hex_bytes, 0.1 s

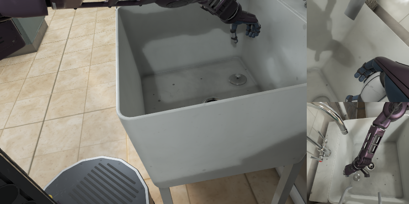R 230 452 731, 11 99 6, 89 -12 44, 39, tips 13 14 104, 18 65 106, 3 65 105, -10 65 102, -23 67 92. Camera 642, -11 69 71, 99 16 0

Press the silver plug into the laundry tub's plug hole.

8057EE88A800800800843800800800800800800800800800800800800800800800
